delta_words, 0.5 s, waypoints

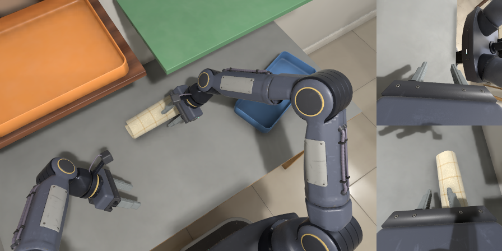R -71 861 420, -61 78 -12, -48 -25 84, 39. L -166 815 151, 63 78 -6, 45 -42 -79, 60. Base. Camera 916, -1 91 41, 100 1 0

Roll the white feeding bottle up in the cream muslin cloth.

R left 36 up 6 away 63 tipaway 0 L right 0 tipaway 0 B500500500
